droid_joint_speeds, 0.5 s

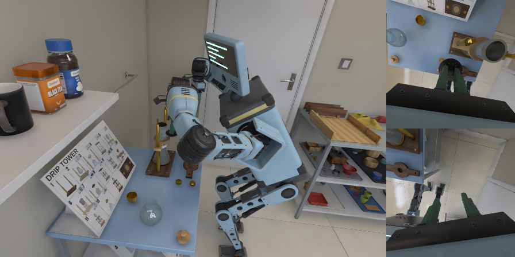R joints 146 48 -72 126 -58 108 -120, 361 -198 280, -1 0 -100, 41 -91 0, 51. L joints 149 46 -81 116 110 -104 75, 441 194 278, 12 1 -99, 1 -100 -1, 14. Torso joints 271. Base. Camera 302 1025 754, 5 -88 -48, -99 -9 7

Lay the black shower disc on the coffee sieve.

[-0.01, 0.00, 0.00, 0.01, 0.00, 0.00, 0.00, 0.54, -0.01, -0.58, -0.09, -0.60, -0.12, 0.06, -0.04, 1.00, 0.003, 0.000, 0.000, 0.000]
